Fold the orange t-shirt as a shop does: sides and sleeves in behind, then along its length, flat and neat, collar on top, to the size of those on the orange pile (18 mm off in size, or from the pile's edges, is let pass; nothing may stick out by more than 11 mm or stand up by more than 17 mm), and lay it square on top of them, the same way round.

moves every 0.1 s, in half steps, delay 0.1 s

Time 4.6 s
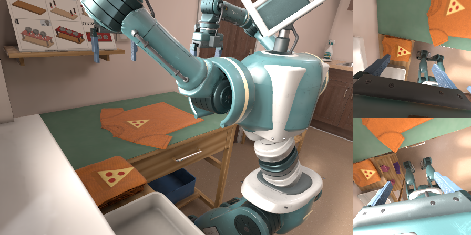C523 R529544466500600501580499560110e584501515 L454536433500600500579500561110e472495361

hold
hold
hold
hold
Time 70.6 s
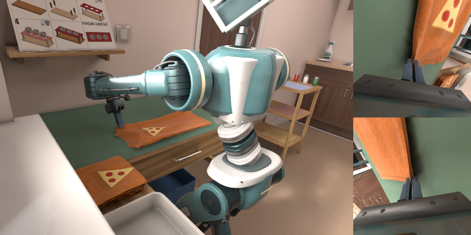C523 R525625568533586462444550566004e572560555 L442626495532587462556450434005e435560444

R500500500
hold
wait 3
R500502500500500502518 L500500500500500500517
R498502500 L498500500
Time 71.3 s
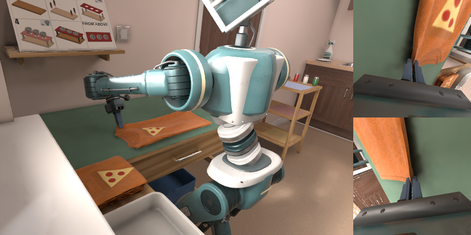C523 R525625568533586462444550566004e572560555 L442626495532587462557450434005e435560444

hold
hold
R498498502 L497498503
R495496505 L494494507
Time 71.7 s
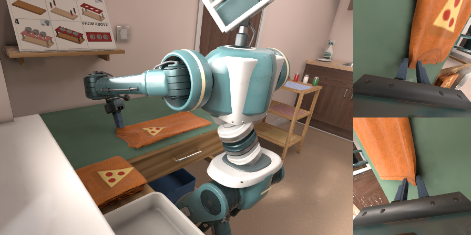C523 R525625568532587462443550566022e572560555 L442626495532587462557450434022e435560444

R492492510 L492490510
R489488514 L489488512500500498500e504490519
R486482516 L488484516
R487478514 L488478516
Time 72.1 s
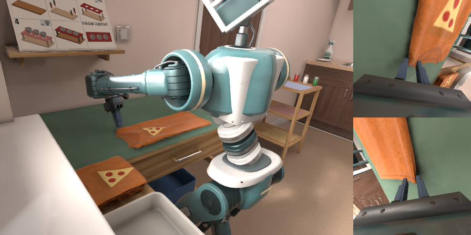C523 R523624570532587462443550566022e569559555 L440624497533586462556450434022e436559446

R492474510502500500500 L492474510502500502500
R494470507503500503500e503478507 L494472507503500505500
R497466505510500508500e531470517 L495466503509500508500
R500464502517500514500 L498464500516500514500
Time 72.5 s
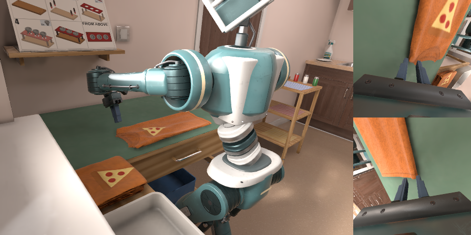C523 R521618572531587463443549566022e567556554 L438619499532587463557451434022e436556448

R502464500517500514500 L500464498517500514500
R500466500514500513500 L500468500516500514500
R500474500510502510500 L500476500510500508500
R500482500507502508500 L500482500507500506500
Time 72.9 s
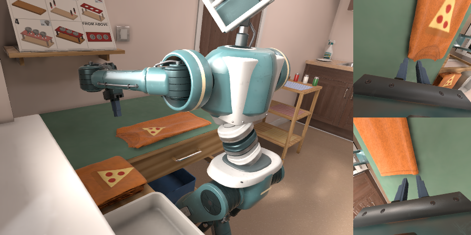C523 R521611572523594473439535571022e577550559 L438612499523594473561465429022e432551440

R500492500503500503500 L500490500503500503500
hold
R500500500
hold
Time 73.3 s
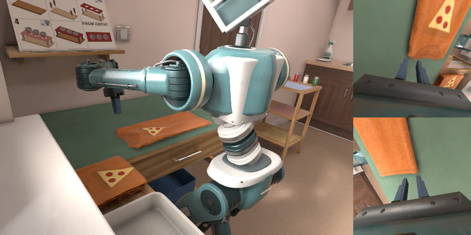C523 R521609572520595476438531572022e580549559 L438609499520595476562469428022e431550438

R500500500500500500538 L502500500500500500538
R497498497500496500500 L506498499500496502500
R491498492500490502500 L515498499500490502500
R487496485501484504500 L522496501501486504500
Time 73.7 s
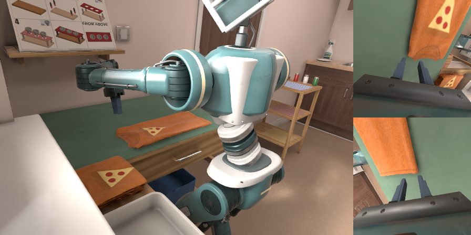C523 R521608572520595477437531572034e580549559 L439609499520595476563469429037e431550438

R482496480501480504500 L531496500501480504500
R477494475501474506500 L541494501501474506500e496492489
R473492472501470506500 L547494500501470506500e496492489
R474492470500468508500 L551492501501468506500e497494493
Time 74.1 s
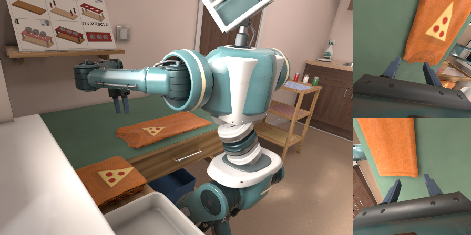C523 R517608568520596480427528562060e578549559 L445608499520596480573471438060e431549436

R474492470500468508500 L551494501501468506500
R474492470501468506500 L549494500500468508500
R472492469501468506500 L549492500500468508500
R472492469501466506500e483490494 L551492501501466506500
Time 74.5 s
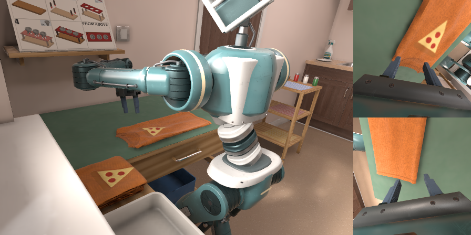C523 R512606562519597485413524543060e575548558 L456607500519597485587476457060e430548435

R474494470500468508500e480490496 L551494503501466506500
R474494470500468508500 L551494503500468508500
R472492469500468508500 L551492501500468508500
R472490469501468506500 L551492501503468507500
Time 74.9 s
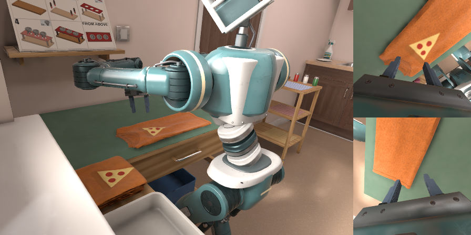C523 R506604555517598490404519521060e571547557 L467605500517598489596481479060e431548436

R472492469501468506500 L549492500503468507500
R474494470500468508500 L549492500501466506500
R474494470500468508500 L551492501501466506500e508488522
R474492470500468508500 L551494503500468508500
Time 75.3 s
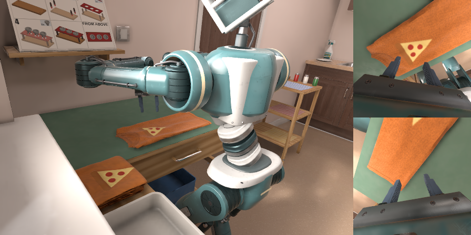C523 R500603549514599494401514497060e567546556 L477603500514599494599486502060e431547439

R472492469501468506500 L549494502500468508500
R472494467501468506500 L551494501501466506500
R472492469500468508500 L551492501503466507500
R474492470500468508500 L551492501503468507500
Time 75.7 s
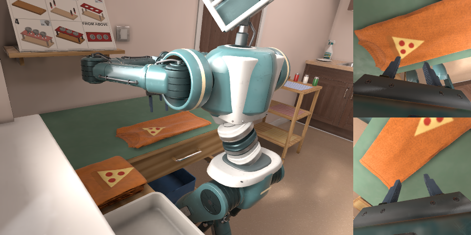C523 R494601542510599497404509474060e563545554 L488602500509600497596492526060e434545446

R473492472500468508500 L551492501500468508500
R472492469500468508500 L551494501500468508500
R474494470501468506500 L549494500501468506500
R477494473501472506500 L543494501501472504500e525486536
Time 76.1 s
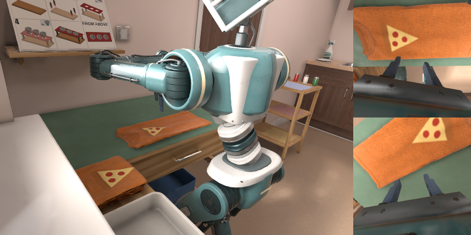C523 R488599536504600499412503452060e559545552 L499600500504600499588497548060e438543454

R480494479501478506500 L536494502501476504500
R485496484499482504500e487494493 L528496502501482504500
R490498488500488502500e495490497 L518496500502488502500
R495500493500494502500e496494499 L508498500500494500500
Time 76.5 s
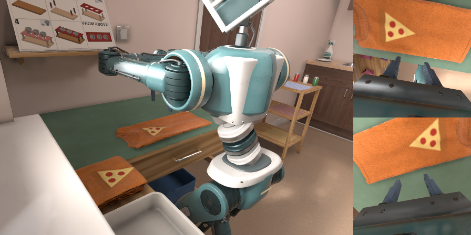C523 R484598531501600500422500437060e556544550 L507599501500600500578500563060e443541461

R498500498 L504500501500498500500
R500498500500500500500
L500500500
R500502500
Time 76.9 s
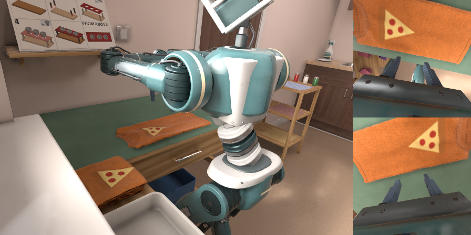C523 R483598530500600500424500435060e555543550 L508599501500600500576500565060e444541462

R498510500 L500510500
R498520500 L500520500
R500530500 L500532500
R500540500500498500500 L500540500500498500500
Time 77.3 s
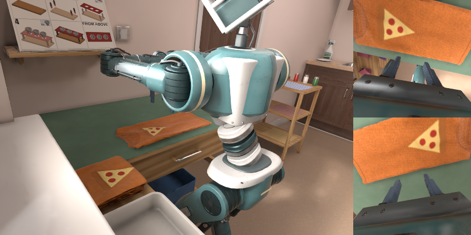C523 R483601530500600500424500435060e555545550 L508602501500600500576500565060e444542462

R498552500 L500552500
R498562500 L498560502500498500500
R498564500 L500564502
R498564500502498500500 L500564500500498500500
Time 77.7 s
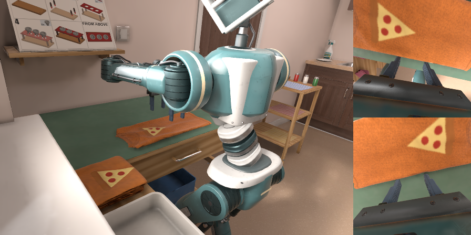C523 R483612530500600500425500434060e555550549 L508613501500600500575500566060e444548463

R498556500 L500556500e506526501
R498546500 L500546500e504518501
R498534500 L500534500
R500526500 L500526500
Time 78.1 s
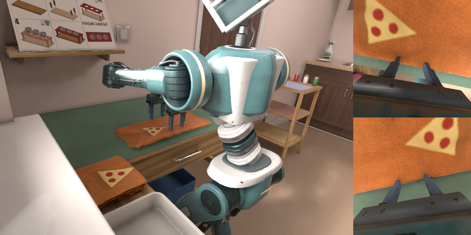C523 R483624530501600500425501433060e554556548 L508624500500600499575500566060e445554463

hold
R500504500 L500504500
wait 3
R500502500 L500502500
R500504500 L500504500
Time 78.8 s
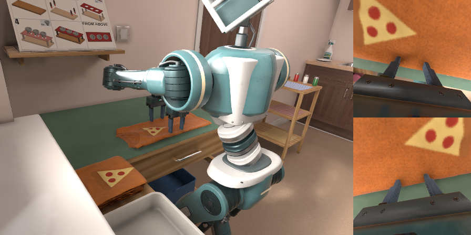C523 R482626530500600501425501433060e554558547 L508627501500600500575500566060e446556463

R500506500 L500506500
R500506500 L500506500
R500508500 L500506500
R500508500 L500506500
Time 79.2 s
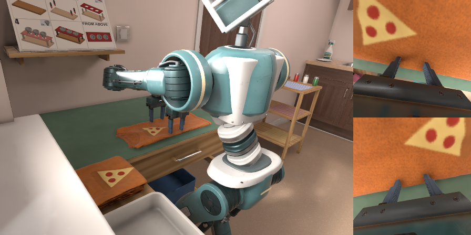C523 R482627530500600500425501434060e554559547 L508628501500600500575500566060e446557463

R500506500 L500506500
R500506500 L500506500
R500506500 L500506500
R500508500 L500506500
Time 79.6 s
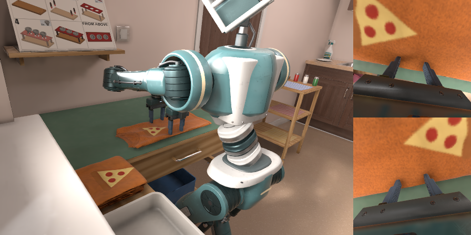C523 R482628530500600500425501433060e554559547 L508629501500600500575500566060e446557463

R500508500 L500506500
hold
L500506500
hold
R502506500
hold
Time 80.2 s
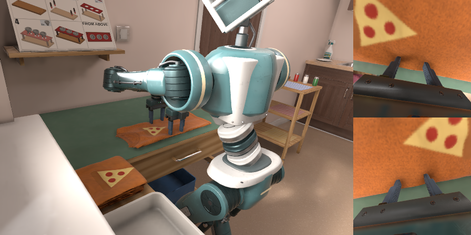C523 R482629530500600501425500433060e553560546 L508630501500600500575500566060e446558463

hold
R500506500500500500490 L500506500500498500490
R500506500500500500490 L500506500500498500490
R502506500498500500490 L500504500498500500490
R502506500498500500490 L498504500498500500490
L498506500
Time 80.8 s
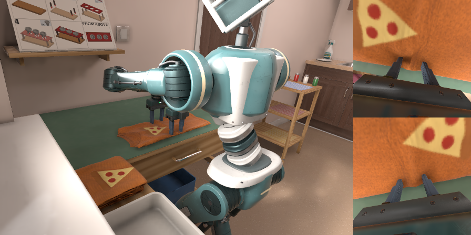C523 R482629530500600501425500433050e554560547 L509630501500600500574500567050e446558463

R500506500500500500497
L498506498500500502497
R500508500
hold
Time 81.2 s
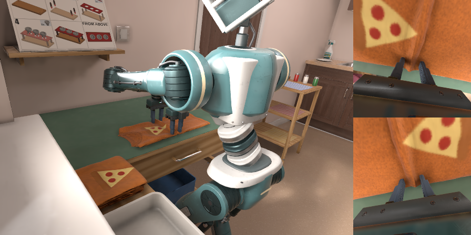C523 R482629530500600500425500433039e554560547 L508630501500600500574500567038e446558462

hold
R500506500
hold
L498506500498500500503
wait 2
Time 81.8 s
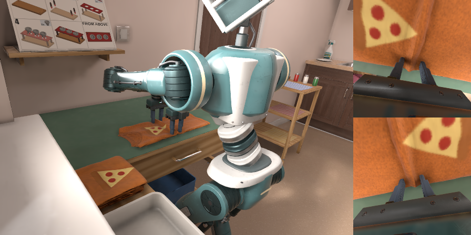C523 R482629530500600500425500433039e554560547 L508630501500600500575500567041e446558463

L500506498500500500497
hold
hold
L498506500
R500506500500500500490 L498506500498500502490
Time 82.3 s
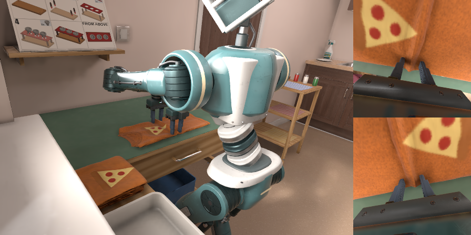C523 R482629530500600500425500433039e554560547 L509630501500600500575499567038e446558462

R500506500500500500490 L498506500498500502490
R500508500500500500490 L498506498500500500493
hold
R502506500500500498497
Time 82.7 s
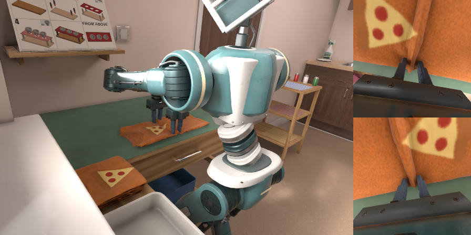C523 R482629530499600501425500433026e554560547 L508630501500600500575500567028e446558463

L500506500498500500497
R502508500498500500497
hold
hold
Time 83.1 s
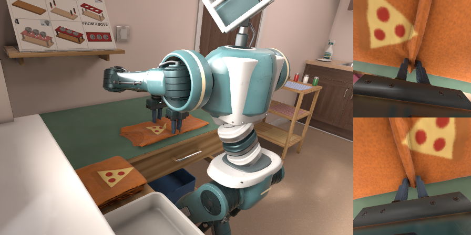C523 R482629530500600500425500433021e554560547 L508630501500600500575500567021e446558463

hold
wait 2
R500508500500500498490 L500506500500500500490
R500506500500500498490 L500506500500500500490
R502508500500500500491 L498506500500500500490
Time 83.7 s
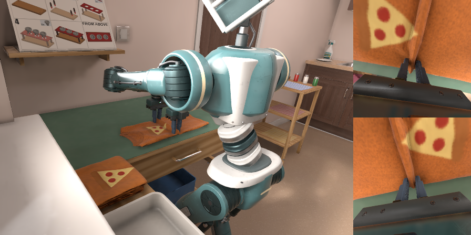C523 R482629530500600500425500433014e554560546 L509630501500600500575500567015e446558463

R502508502500500500494 L498508500500500500494
R502508502500500500494 L500506500500500500495
R500508500500500498495 L500506500
hold
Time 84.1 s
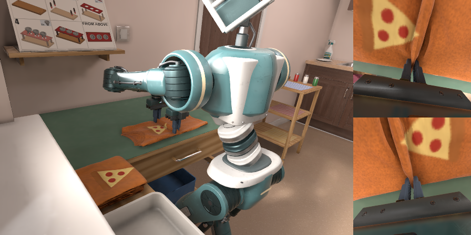C523 R482629530500600500426500433008e554560547 L508630501500600500575500567007e446558462

hold
R502506502
hold
hold
R502508502
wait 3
R502502502 L500500500
R502496502 L500494500
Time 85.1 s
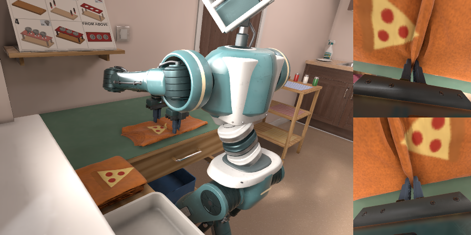C523 R482629530500600501426500433008e553560546 L508630501500600500575500566007e446558462

R502486502 L500484500
R500476500 L500476500
R500468500 L500468500
R500462500 L500462500
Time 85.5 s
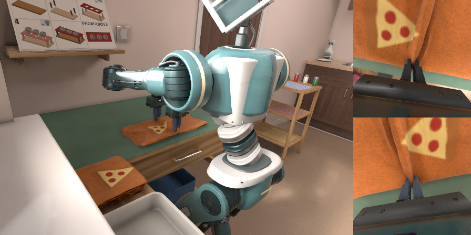C523 R483625530500600501426501433008e554559547 L508626501500600500575500566007e445557462

R500460500 L500460500
R500460500 L500460500
R500460500 L500460500
R500460500 L500460500498498502500
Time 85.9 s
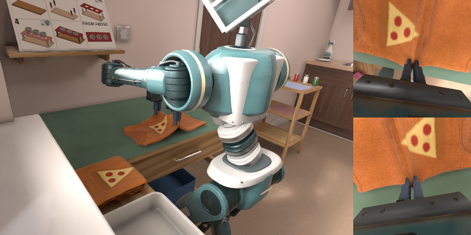C523 R483617530500600501426501433008e554555548 L508617501500600500575499566007e445552462

R500460502 L500460500
R500460502498500500500 L502460498
R500460500e501474504 L500460498e498472498
R500462498 L500462500e496470499
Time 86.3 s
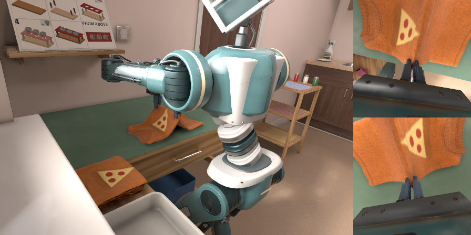C523 R482608530500600500425500433008e554551549 L508608501500600499574501567007e445548463

R500466498 L500466500
R500472500 L500472500
R500478502 L500478500
R500484500 L500486500
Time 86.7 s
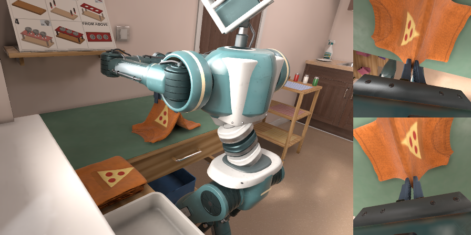C523 R483601530500600500426500433008e554547549 L508602501500600499574501567007e444543463

hold
L500498500
hold
hold
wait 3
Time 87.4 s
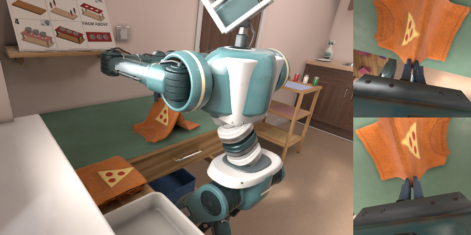C523 R483600530500600500425500433008e554546549 L508600501500600499574501567007e444542463

R500494500 L500494500
R500488500 L500488500
R500478500 L500480500
R500472500 L500474498
R500466500 L500466498
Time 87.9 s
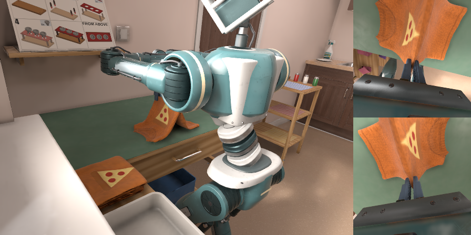C523 R483598530500600500425500433008e554545549 L508598501500600499574501567007e444541463

R500460500 L500462500
R500458500 L500458500
R500458500 L500458500
R500458500e500470498 L500458500
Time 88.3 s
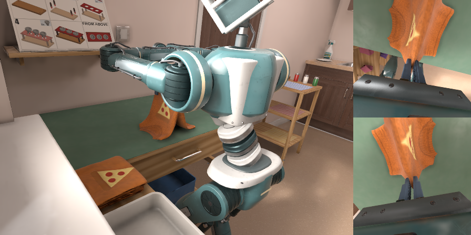C523 R483590530500600500425500433008e554541549 L508590501500600499574501567007e444537462

R500458500 L500460498500502500500
R500458500 L502458498
R500458498 L500458500
R500456500 L500458500
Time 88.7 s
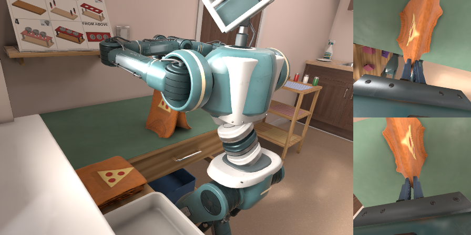C523 R483581530500600500425500433008e554535548 L508581500500600500575500566007e445532462

R500458500 L500460500
R500458500 L500458498
R500458500502500500500 L500458500
R500458500 L500458500
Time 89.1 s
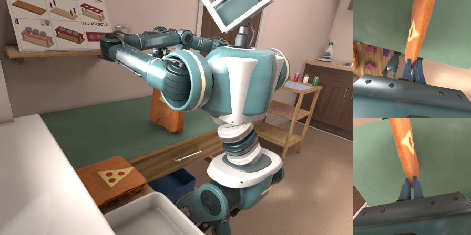C523 R483572530500600500425500433008e553531547 L508572501500600500575500566007e445527462

R500460498 L500460498
R500464498e499472494 L500464498e504472493
R500470500e503470495 L500470500500500498500e503468488
R500478502500500500500e503474495 L500478500e503470488
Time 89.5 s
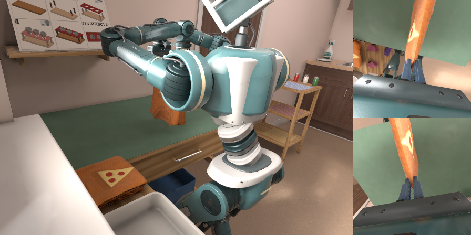C523 R483563529500600501425500433008e553526546 L508564500500600500575500566007e446522461

R500484500e503480497 L500486500e504476491
R500490500e503486497 L500492500
hold
hold
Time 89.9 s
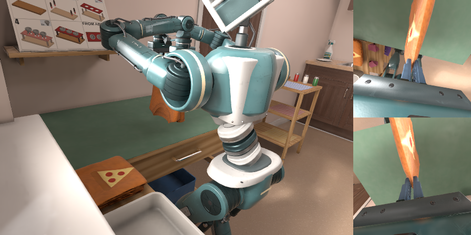C523 R483559530500600501426500433008e554522545 L508560500501600500575500566007e447517459

hold
hold
hold
hold
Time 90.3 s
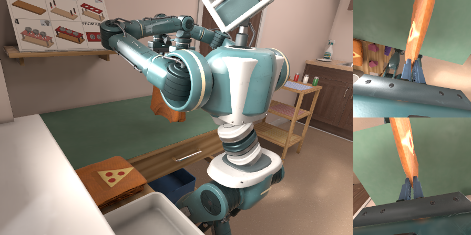C523 R483559530500600500426500433008e554522545 L508560500501600500575500566007e447517459

hold
hold
hold
hold
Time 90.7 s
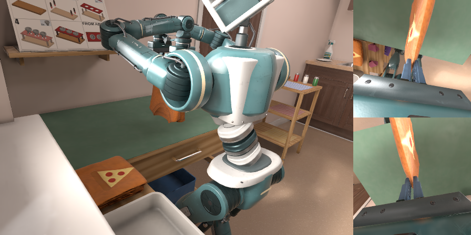C523 R483559530500600500425500433008e554522545 L508560500501600500575500566007e447518459

hold
hold
hold
hold
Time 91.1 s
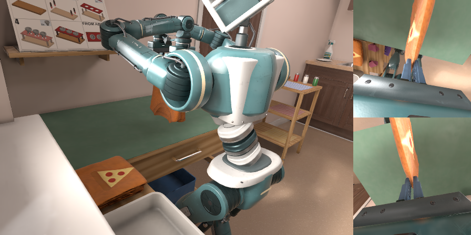C523 R483559530500600500425500433008e554522545 L508560500501600500575500566007e447518459

hold
hold
hold
R502500502498502500500 L500500502500502502500
R505502507498506502500 L502500502499506504500
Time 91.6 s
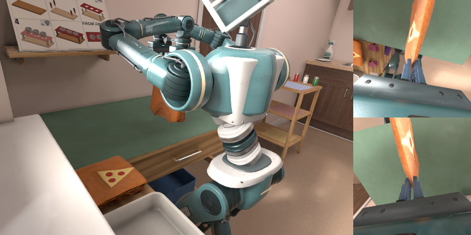C523 R483559530500600500425500433008e554522545 L508560500501600500575500566007e447518459

R510502512498510502500 L501498504499510504500
R513500515498514502500 L499498504500512502500
R517498518498518502500 L497498503498516502500
R520498523500522502500 L497498505497522503500
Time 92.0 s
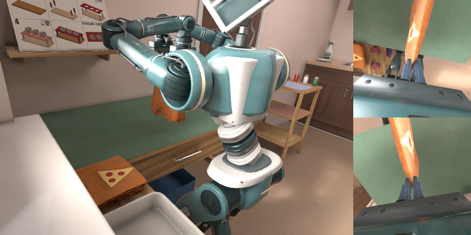C523 R484560532499600499421498438008e556522547 L508560501499600500579501562007e448517460

R525498528499526504500 L498498508497526505500e507488504
R529496529497528503500 L496498509497528505500e510478500
R531496529497530503500 L494496511497528503500e512482503
R529498529497530503500 L493496513497530503500e509492506
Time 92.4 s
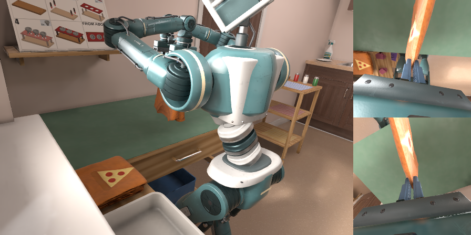C523 R489559537496600498412495453008e563523551 L507560503495600498588505547007e450515461

R529498529499530504500 L493496513497530505500e509488504
R531496527499530504500 L495498513499530506500e512480501
R533496526499530506500 L495496515499530506500e512484503
R532496523499530506500 L493496515499530506500e509494506
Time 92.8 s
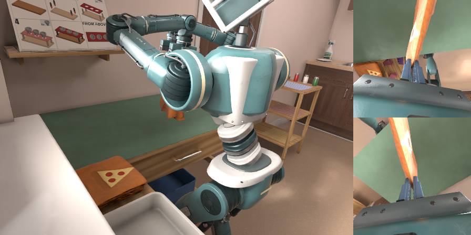C523 R496559543492600498404492474008e571523554 L506559506492600498596508526007e451512462

R532498523499530504500 L492498517499528506500e507500508
R532498523499530504500 L494498517499528504500e509492504
R532496523499530504500 L494496519499530504500e511480498
R532496521499530504500 L493496521499530506500e510484500
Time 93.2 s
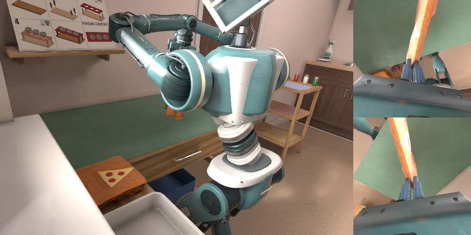C523 R503558548488599499401488495008e580524557 L505559509488599500599512505007e453511463

R531496519501530504500 L491496521499530506500e509496506
R531498517501530504500 L491498521499530506500e505504507
R531496517501528504500 L493498523501528504500e505504507
R532496515501528504500 L495498525501528504500
